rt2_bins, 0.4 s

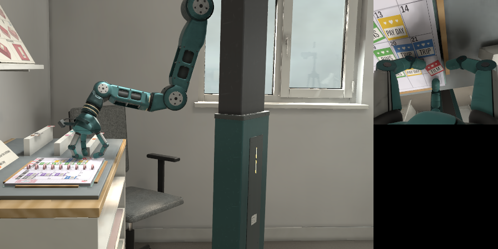R 335 314 884, 3 -2 -100, -7 -100 2, 45, tips 0 -30 137, 27 15 136, -26 15 136. Base. Camera -799 1478 1205, 52 -84 -12, -85 -53 2

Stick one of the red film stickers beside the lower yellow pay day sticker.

0 128 128 124 128 128 128 178 128 128 128 128 128 128 128 128 128 128 128 128
